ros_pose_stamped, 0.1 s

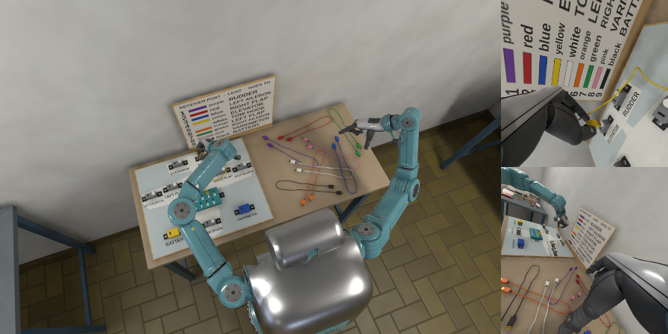R 471 -390 251, -4 31 -95, 75 63 18, 72, tips 15 -12 123, 16 105 124, 6 44 74. L 662 212 157, 0 56 -83, -100 0 0, 4, tips 17 -34 124, 15 -61 125, 6 -45 64. Base. Camera -10 194 1356, 41 -13 -90, -33 -94 -2
right_pose: {position: {x: 0.4707, y: -0.3898, z: 0.2506}, orientation: {x: -0.407, y: -0.900, z: -0.134, w: 0.080}}
right_gripper: {position: 0.0718}
right_thumb: {thumb_x: 0.0152, thumb_y: -0.0123, thumb_z: 0.1230}
right_index: {index_x: 0.0156, index_y: 0.1053, index_z: 0.1238}
right_middle: {middle_x: 0.0062, middle_y: 0.0437, middle_z: 0.0742}
left_pose: {position: {x: 0.6620, y: 0.2125, z: 0.1570}, orientation: {x: -0.677, y: 0.675, z: 0.206, w: 0.205}}
left_gripper: {position: 0.0041}
left_thumb: {thumb_x: 0.0166, thumb_y: -0.0340, thumb_z: 0.1240}
left_index: {index_x: 0.0154, index_y: -0.0614, index_z: 0.1249}
left_middle: {middle_x: 0.0063, middle_y: -0.0448, middle_z: 0.0643}
base: {forward: 0.0000, left: 0.0000, turn_left: 0.000}

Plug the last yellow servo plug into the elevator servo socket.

right_pose: {position: {x: 0.4712, y: -0.3895, z: 0.2505}, orientation: {x: -0.407, y: -0.900, z: -0.133, w: 0.080}}
right_thumb: {thumb_x: 0.0150, thumb_y: -0.0120, thumb_z: 0.1231}
right_index: {index_x: 0.0159, index_y: 0.1056, index_z: 0.1242}
right_middle: {middle_x: 0.0060, middle_y: 0.0439, middle_z: 0.0744}
left_pose: {position: {x: 0.6626, y: 0.2125, z: 0.1566}, orientation: {x: -0.677, y: 0.676, z: 0.207, w: 0.205}}
left_gripper: {position: 0.0000}
left_thumb: {thumb_x: 0.0167, thumb_y: -0.0383, thumb_z: 0.1230}
left_index: {index_x: 0.0156, index_y: -0.0572, index_z: 0.1236}
left_middle: {middle_x: 0.0062, middle_y: -0.0450, middle_z: 0.0644}
base: {forward: 0.0143, left: 0.0527, turn_left: 0.002}
